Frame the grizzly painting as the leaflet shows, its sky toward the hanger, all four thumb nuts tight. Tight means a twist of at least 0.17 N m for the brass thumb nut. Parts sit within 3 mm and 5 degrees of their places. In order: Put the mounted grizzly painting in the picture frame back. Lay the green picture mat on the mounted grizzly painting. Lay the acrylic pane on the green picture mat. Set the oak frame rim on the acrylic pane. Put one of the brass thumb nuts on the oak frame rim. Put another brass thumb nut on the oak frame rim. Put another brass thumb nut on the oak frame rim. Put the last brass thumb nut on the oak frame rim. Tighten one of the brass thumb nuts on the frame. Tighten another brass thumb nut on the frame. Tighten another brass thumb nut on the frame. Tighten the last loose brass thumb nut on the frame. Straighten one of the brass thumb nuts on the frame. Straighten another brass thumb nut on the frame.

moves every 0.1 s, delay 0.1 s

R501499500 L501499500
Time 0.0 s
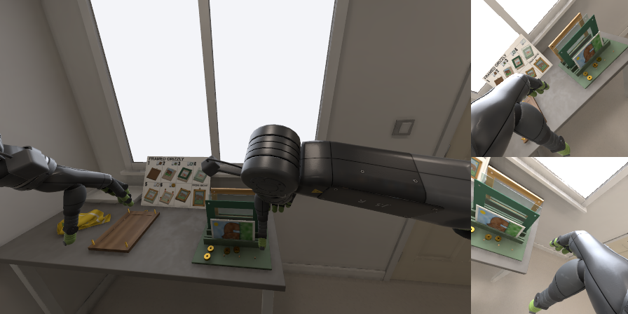C520 R517568324500600500534500594096t515488623i521606624m504606625r487607622l472604602e584532276 L426558321500600500466500406096t515512623i521394624m504394625r487393622l472396602e371536242 E520514

B500502501
B502506504
B504513507
B505520511
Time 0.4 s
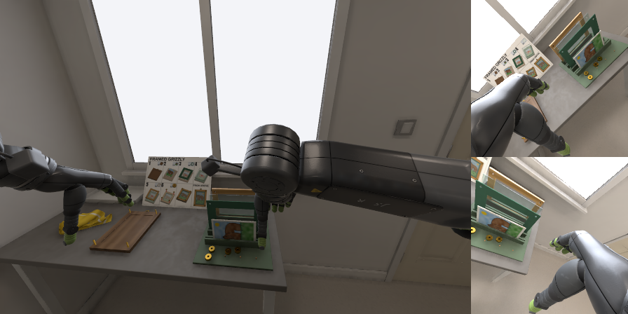C520 R517567324500600500534500594096t515488623i521606624m504606625r487607622l472604602e582532277 L426558322500600500466500406096t515512623i521394624m504394625r487393622l472396602e370536243 E520514

B506527515
B508533519
B509538522
B510544525
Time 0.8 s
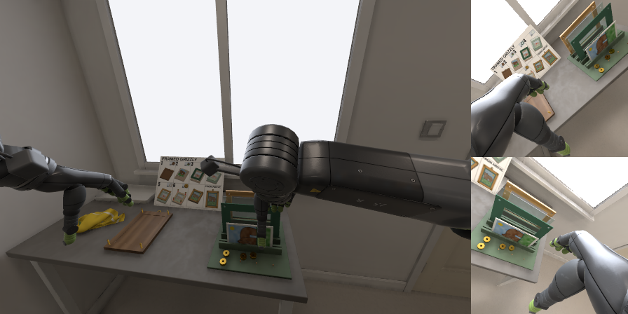C520 R517567324500600500534500594096t515488623i521606624m504606625r487607622l472604602e583532276 L426558321500600500466500406096t515512623i521394624m504394625r487393622l472396602e370536242 E520514

B511548528
B513552531
B513556532
B514560534
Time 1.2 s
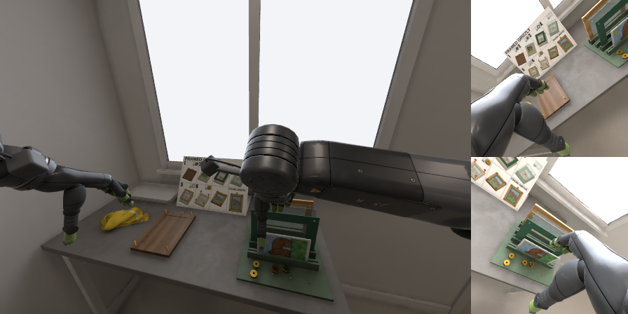C520 R517567324500600500534500594096t515488623i521606624m504606625r487607622l472604602e582532276 L426558321500600500466500406096t515512623i521394624m504394625r487393622l472396602e370536242 E520514

B514561535
R501499498 B515564537
B514565537
B514565537
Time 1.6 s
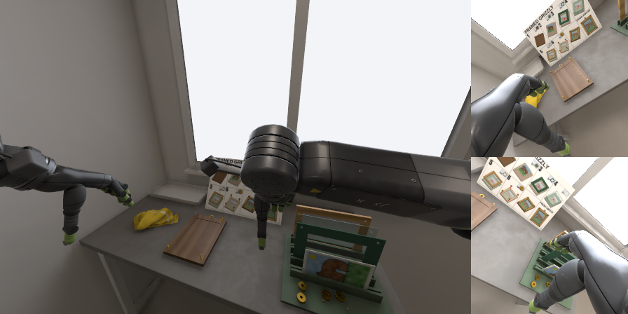C520 R517568324500600500534500594096t515488623i521606624m504606625r487607622l472604602e583532276 L426558321500600500466500406096t515512623i521394624m504394625r487393622l472396602e370536242 E520514

B514564537
B515562536
B514560535
B513556532
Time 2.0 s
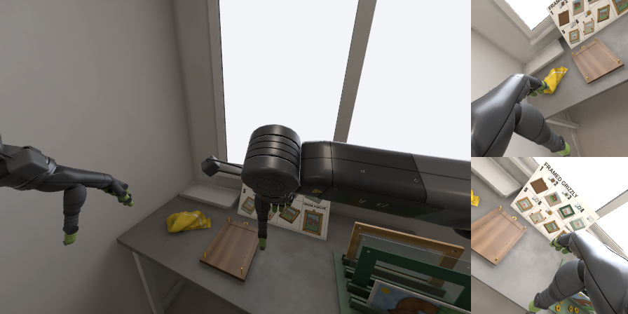C520 R517568324500600500534500594096t515488623i521606624m504606625r487607622l472604602e584532275 L427558321500600500466500406096t515512623i521394624m504394625r487393622l472396602e371536242 E520514

B513554531
B512550529
L501499499 B510545526
B509540523
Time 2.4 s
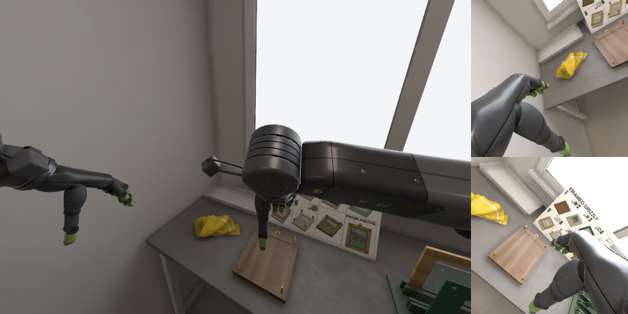C520 R517568323500600500534500594096t515488623i521606624m504606625r487607622l472604602e584532275 L427558321500600500466500406096t515512623i521394624m504394625r487393622l472396602e371536242 E520514

B509534520
B507528516
B505522513
B504516509
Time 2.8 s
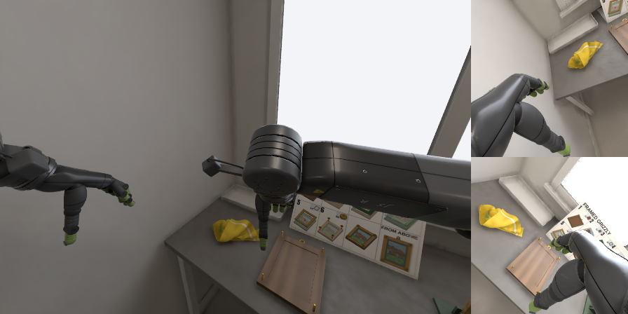C520 R518568323500600500534500594096t515488623i521606624m504606625r487607622l472604602e584532275 L427558321500600500466500406096t515512623i521394624m504394625r487393622l472396602e371536242 E520514

B503509505
hold
hold
hold
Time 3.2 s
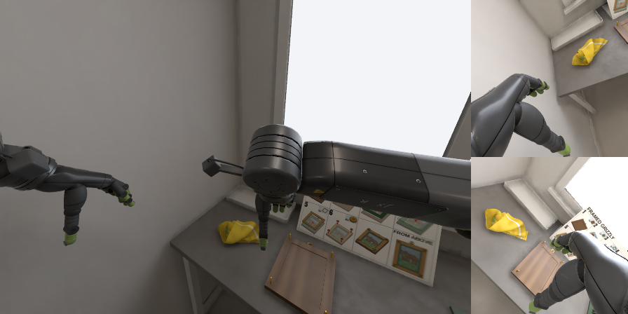C520 R517568323500600500534500594096t515488623i521606624m504606625r487607622l472604602e584532275 L427558321500600500466500406096t515512623i521394624m504394625r487393622l472396602e371536242 E520514

hold
hold
hold
hold
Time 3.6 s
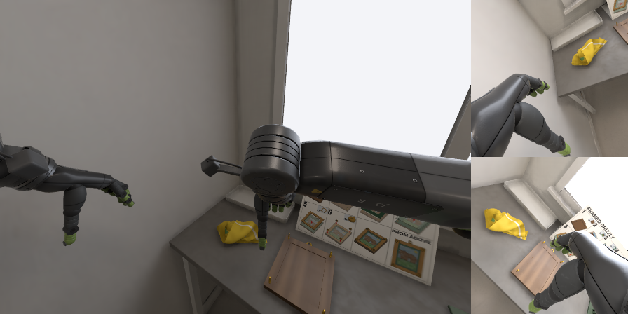C520 R517568324500600500534500594096t515488623i521606624m504606625r487607622l472604602e584532276 L426558321500600500466500406096t515512623i521394624m504394625r487393622l472396602e371536242 E520514

hold
hold
hold
E499501
E485507
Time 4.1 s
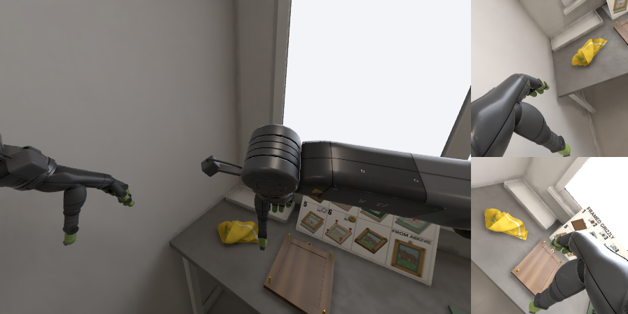C520 R517567324500600500534500594096t515488623i521606624m504606625r487607622l472604602e583532276 L426558321500600500466500406096t515512623i521394624m504394625r487393622l472396602e371536242 E520514

E459520
E424536
E392551
E369562
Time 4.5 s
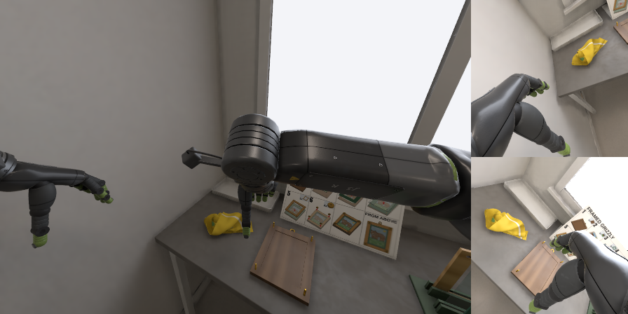C525 R499565325500600500516500599096t515488623i521606624m504606625r487607622l472604602e573529290 L410556306500600500484500401096t515512623i521394624m504394625r487393622l472396602e370534218 E509519

E359566
E366564
E386554
E419538
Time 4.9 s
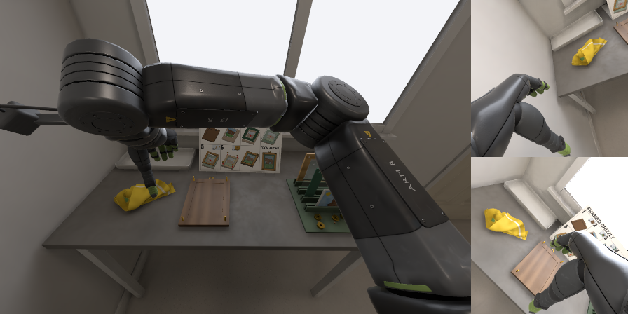C540 R447560311500600500461500592096t515488623i521606624m504606625r487607622l472604602e528524321 L382550248500600500539500408096t515512623i521394624m504394625r487393622l472396602e395528152 E476535

hold
hold
hold
hold
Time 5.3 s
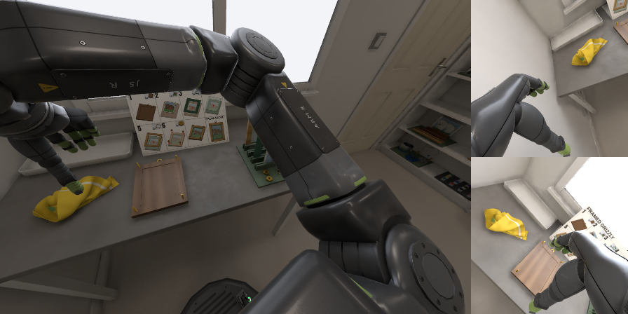C545 R430558299500600500443500582096t515488623i521606624m504606625r487607622l472604602e507522326 L380548224500600500558500418096t515512623i521394624m504394625r487393622l472396602e413526132 E464540

hold
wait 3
Ri501500500r500494501l500499500
Ri502500500m501500500r500467498l502482507
Rm502500500r502439474l505451500
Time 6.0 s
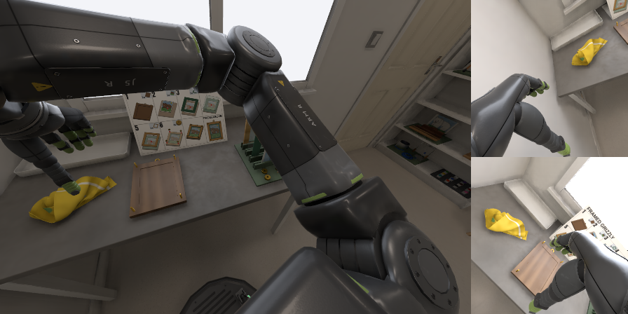C545 R430558299500600500442500582096t515488623i522605624m504606625r487594623l472599605e507522326 L380548223500600500558500418096t515512623i521394624m504394625r487393622l472396602e413526132 E464541

Rr502446453l507438474
Ri501500500r504471452l505458454
Rr502494474l503487462
Rr500499492l501500483
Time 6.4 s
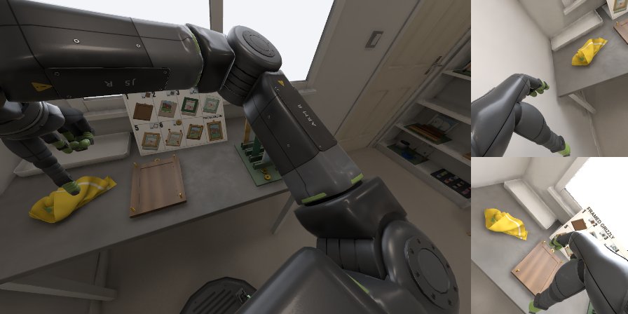C545 R430558299500600500442500582096t515488623i524605624m506606625r490540571l478539566e507522326 L380548223500600500558500418096t515512623i521394624m504394625r487393622l472396602e413526132 E464541

Rr500500495l501500494
R505499506t500505501i500492501m500495500l500500496e505496501
R513499517501501501500t500510501i500487501m500489500e518490505
R524499529t500511501i500486500m500488500l500500499e532492513
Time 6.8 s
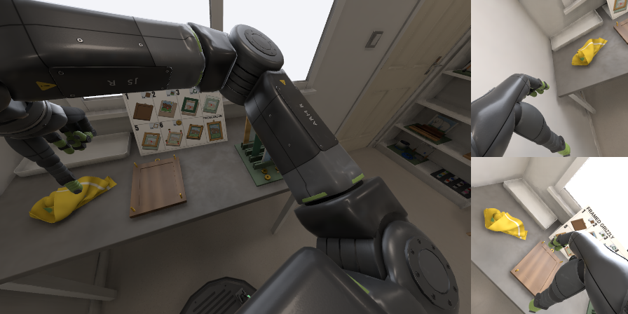C545 R432558302500600501443499582091t515493624i524597626m506601625r490540567l478539560e511520327 L380549223500600500558500418096t515512623i521394624m504394625r487393622l472396602e414526132 E464540

R534499537502502501500t500513500i500489500m500488500
R540498539502502501500t500512500i500488500m500488500
R544499538503502501500t500512500i500487500m500488500
R545498536503503502500t500513500i500488500m500488500
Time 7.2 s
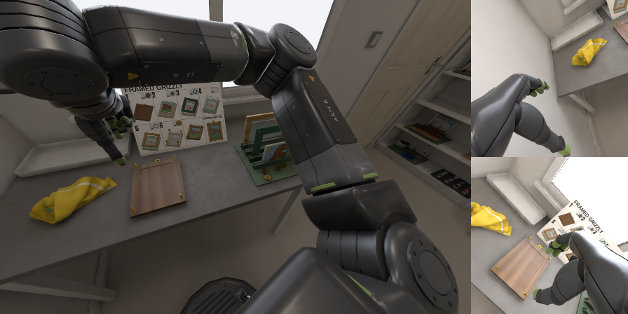C545 R447558316498600504445496583059t515508624i524581625m506585625r490540566l479539560e529522335 L380549223500600500558500418096t515512623i521394624m504394625r487393622l472396602e413526132 E464541

R547499534503503502500t500511500i500488500m501488500
R548499532503503501500t500510500i500488500m501488500
R551500531504503501500t500509500i500489500m500488500
R551500530504503502500t500510500i500495500m500490500
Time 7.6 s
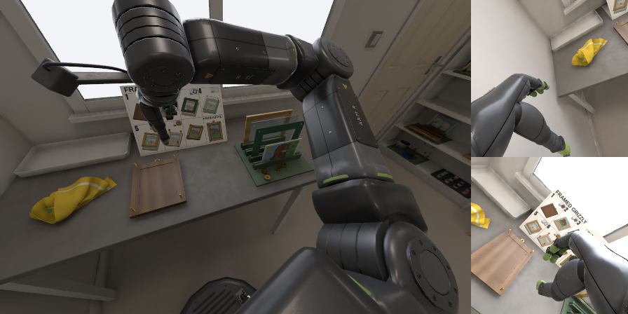C545 R466558330496600509448490585031t515522624i524566626m507569625r490540566l479539560e551526339 L380549223500600500558500418096t515512623i521394624m504394625r487393622l472396602e413527132 E464541

R551502529504503502500t500509500i500497500m500495500
R551502528504503502500t500502499i500497499m500498499
R552504527504504501500t501512496i499492498m499493497r500501498l500500498
R552505527504504501500t500501500i500499500m500499500r500501500l501500500
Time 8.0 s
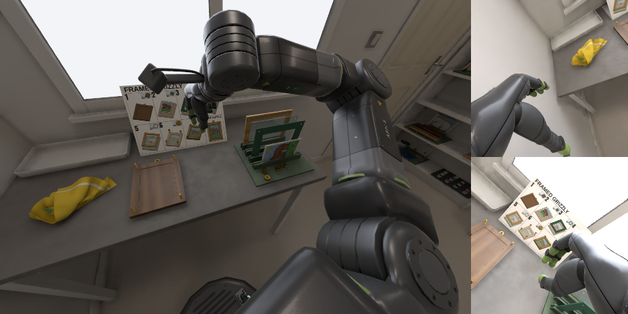C545 R486559341493599515453484587016t515530623i523560625m506562624r490540566l479539559e575535336 L380549223500600500558500418096t515512623i521394624m504394625r487393622l472396602e413527132 E464541

R552506526503504502500t500507498i500498499m500497499r500501499l500500499
R552506525503503502500t501513496i499495498m500495498r500500497l500501498
R553508524504503502500t500497501i500502501m500501501r500500501l500500501
R552511523504503502500t500500501i500501501m500500501r500499500l501500500
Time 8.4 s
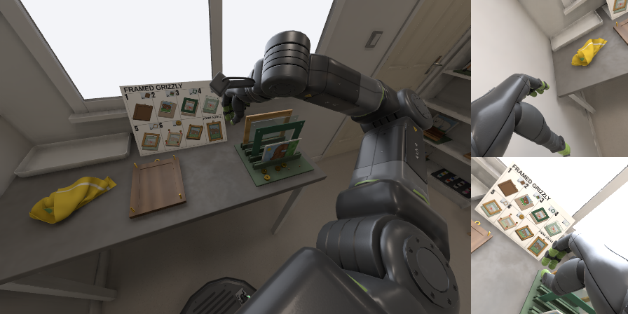C545 R508562351491598520457478588002t516540621i523557624m506558623r490540564l479540558e598545324 L380549223500600500558500418096t515512623i521394624m504394625r487393622l472396602e413527132 E464541

R551512523504504502500t499490503i501506502m500505502r500500502l500500502
R551515523504503501500t499495502l500500501
R550517522503503501500e536523453
R549521521503503502500e530523453
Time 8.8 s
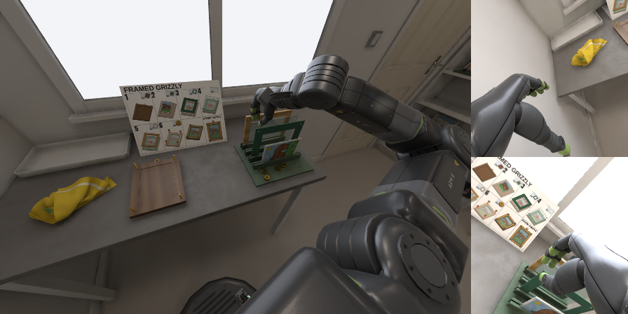C545 R529567360490596526462472588017t515531624i524562626m506563625r490540566l479539560e615554306 L380548223500600500558500418096t515512623i521394624m504394625r487393622l472396602e413526132 E464540

R548525521503503502500e525522453
R545528521503503502500e521517455
R543533519503503501500e516513458
R537537516503502501500e512510464
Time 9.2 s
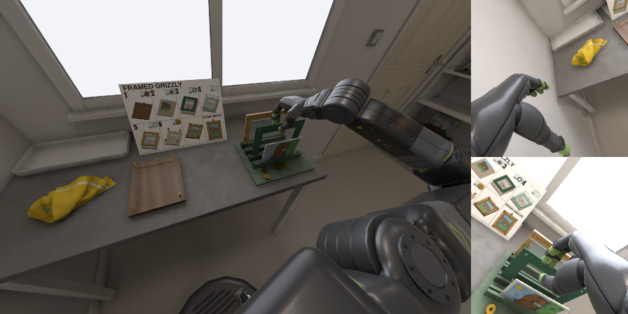C545 R548578367489595530466468588017t515531625i524563626m506563625r490540566l479539560e623561287 L380547223500600500558500418096t515512623i521394624m504394625r487393622l472396602e413526132 E464540

R530539514e509507471
R522536511501501501500e506505480
R514529508e503503489
R507519504e501502494
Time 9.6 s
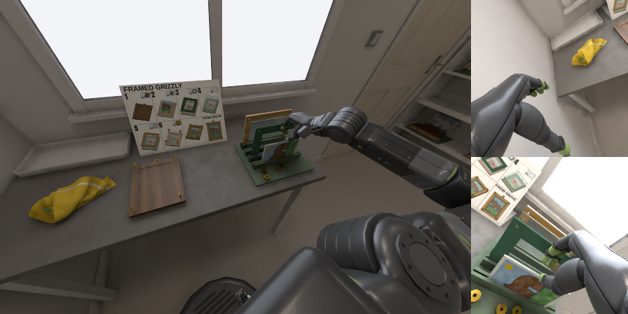C545 R557593372488594532468466588017t515531625i524563626m506563625r490540566l479539560e625564279 L380548223500600500558500418096t515512623i521394624m504394625r487393622l472396602e412526132 E464540

R502508502
hold
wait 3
R498499501
R498499502
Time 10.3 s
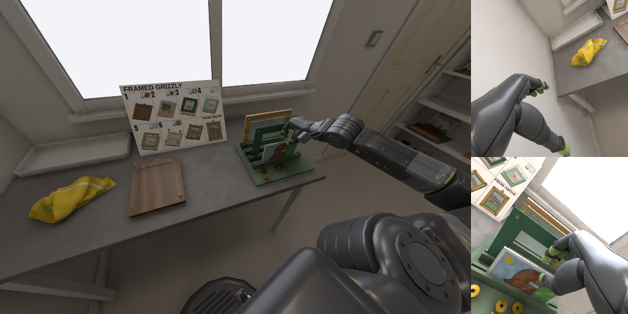C545 R558595372488594532468466588017t515531625i524563626m506563625r490540566l479539560e625564278 L380548223500600500558500418096t515512623i521394624m504394625r487393622l472396602e412526132 E464541

hold
R499499501
hold
hold
R497508506
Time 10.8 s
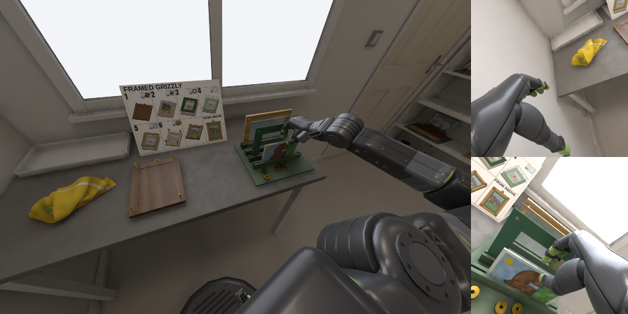C545 R558595373488594532468466588017t515531625i524563626m506563625r490540566l479539560e625564279 L380548223500600500558500418096t515512623i521394624m504394625r487393622l472396602e412526132 E464541

R495517511500500499500
R496521510
R498518505
R499511501
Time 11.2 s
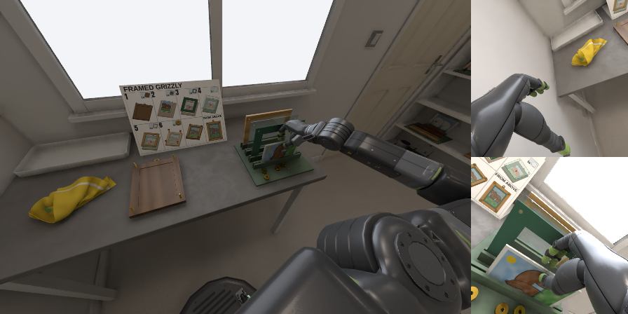C545 R557602376489594532467466588017t515531625i524563626m506563625r490540566l479539560e624563282 L380548223500600500558500418096t515512623i521394624m504394625r487393622l472396602e412526132 E464540

hold
hold
hold
Rt500507500i500494500m500495500
hold
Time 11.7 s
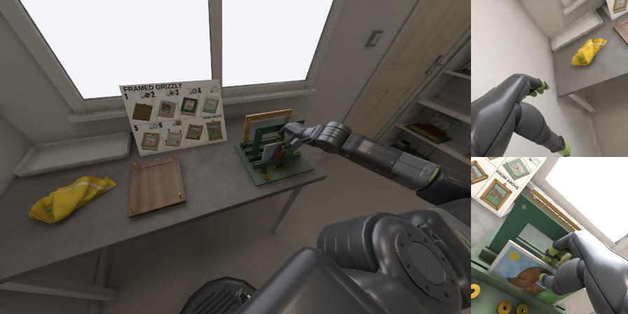C545 R557603376489594532467466588017t515531625i524562626m506563625r490540566l479539560e624563282 L380548223500600500558500418096t515512623i521394624m504394625r487393622l472396602e412526132 E464541

Rt500507500i500494500m500495500
Rt500506500i500494500m500495500
Rt500506500i500494500m500495500
Rt500502499i500497499m500495500
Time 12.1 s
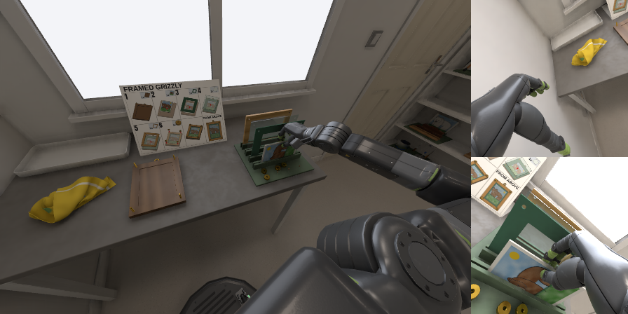C545 R557603376489594532467466588002t515539625i524555626m506556625r490540566l479539560e624563282 L380548223500600500558500418096t515512623i521394624m504394625r487393622l472396602e412526132 E464541

Rt501508497i499494498m500497499
Rt503523490i497488495m499492495r500500498l500500498
Rt505536482i495483492m499486491r500500497
Rt505538479i494481491m499484490l501500497
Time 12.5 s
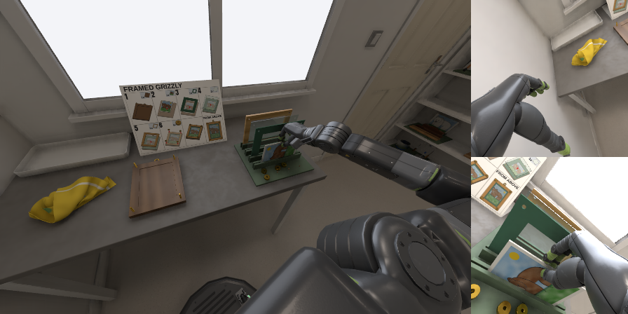C545 R557603376489594532467466588000t515541624i524553626m506554625r490540565l479539559e624563282 L380548223500600500558500418096t515512623i521394624m504394625r487393622l472396602e412526132 E464541

Ri496480490r500500497
R499497501t505535480r500500497l501501497
R499489501r500500497e500503499
R499479500r500500497l500500498
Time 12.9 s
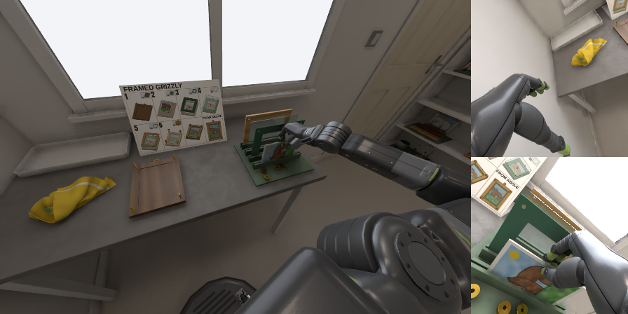C545 R557602376489594532468466588000t516542624i525553626m505554625r490540561l479540555e624564282 L380548223500600500558500418096t515512623i521394624m504394625r487393622l472396602e412526132 E464541

R496471500500501500500r500500497l500500498
R491468499498502500500
R478467496495507499500m500483490r500501498l500501498
R465469493492512497500
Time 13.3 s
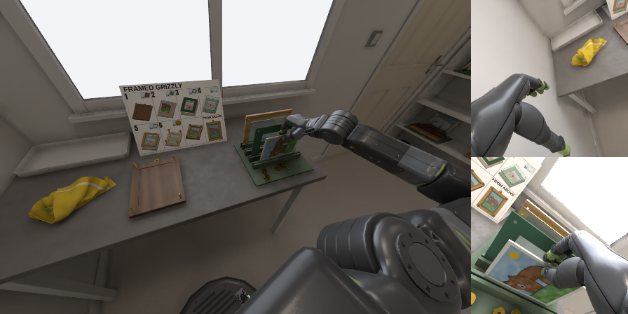C545 R555591375489595530469468590000t515542624i524553626m505554625r491540558l479540553e623562287 L380548223500600500558500418096t515512623i521394624m504394625r487393622l472396602e412526132 E464541

R455474491490515497500
R453482490489516497500r499501499l500501499
R454489490488516498500
R456493491488516499500
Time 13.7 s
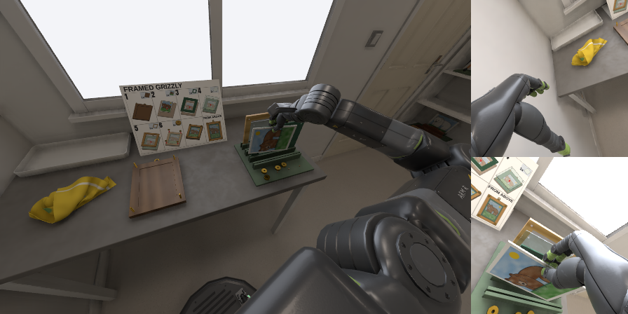C545 R538582371498598518488482598000t515542624i524553626m505554625r490541557l478541551e612554310 L380548223500600500558500418096t515512623i521394624m504394625r487393622l472396602e412526132 E464541

R458497492488516499500t504535481r500501499
R459499491488516500500e453478542 Le500500500
R460502492488516501500
R462502493489516501500
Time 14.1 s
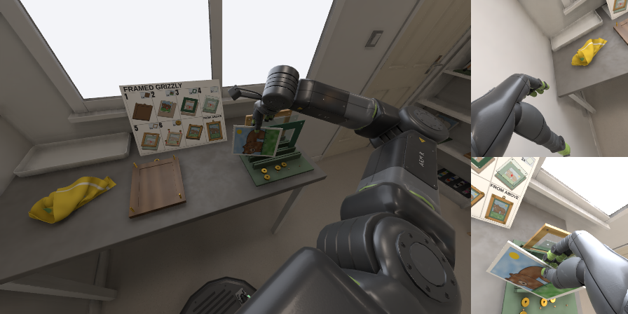C545 R521581366500600502511498599000t515542624i524553626m505554625r490542556l478542551e594546327 L380548223500600500558500418096t515512623i521394624m504394625r487393622l472396602e413526132 E464541

R463505493488516502500
R464505492488515503500
R466506493489515503500
R466507493489516504500
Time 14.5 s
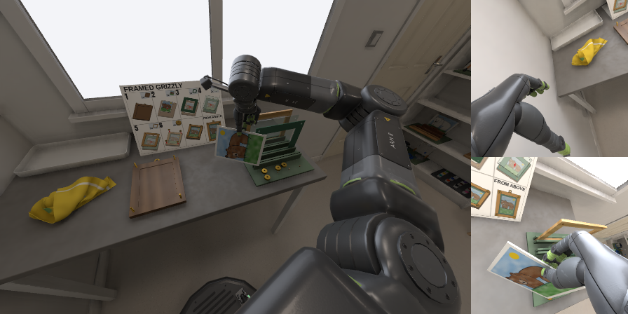C545 R507583363495599486532515594000t515542624i524553625m505554625r490542556l478542551e577542336 L380548223500600500558500418096t515512623i521394624m504394625r487393622l472396602e413526132 E464541

R467508493489516505500
R467508492490516506500e469499509
R467509492490516506500e472499507
R467510492491516507500
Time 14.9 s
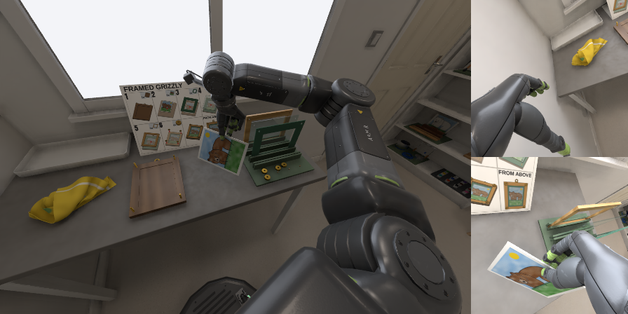C545 R493586359484595474550531581000t515542624i524553625m505554625r490542556l478542551e564541340 L380548223500600500558500418096t515512623i521394624m504394625r487393622l472396602e413526132 E464540

R467511492491516507500
R467513491491516508500
R465512491491516509500t503535481r500501500
R465513491492515509500
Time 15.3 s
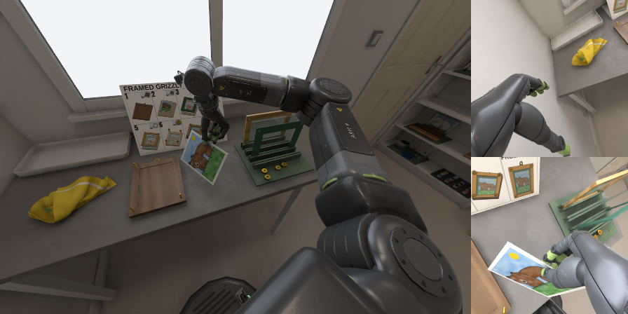C545 R478591355467589468563546563000t515542624i524552625m505554625r490542556l478542551e554545342 L380548223500600500558500418096t515512623i521394624m504394625r487393622l472396602e413526132 E464541

R464515490493515509500
R463516489493516510500
R461518488494516510500
R459520489494516510500
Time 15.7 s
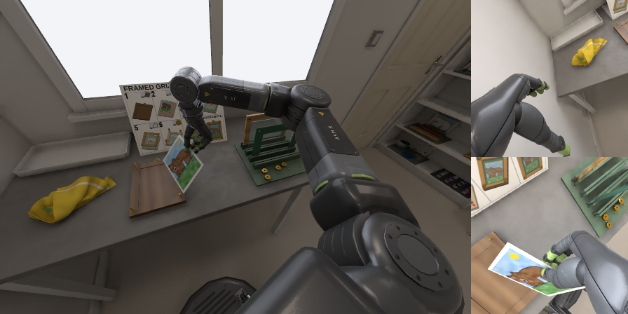C545 R462597351449580468568560543000t515542624i524552625m505554625r490543556l478542551e545550343 L380548223500600500558500418096t515512623i521394624m504394625r487393622l472396602e413526132 E464541

R459521488495514510500
R462520489496512509500
R471516492498507505500
R480512494
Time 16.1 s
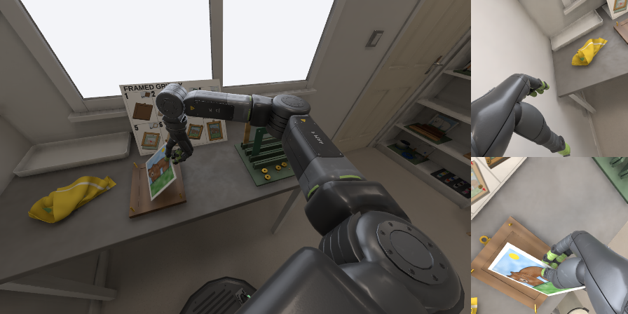C545 R445605347435571474566570526000t515541624i524552625m505554625r490543556l478542551e536556343 L380548223500600500558500418096t515512623i521394624m504394625r487393622l472396602e413526132 E464540

R490506498500501501500
hold
R502499501
hold
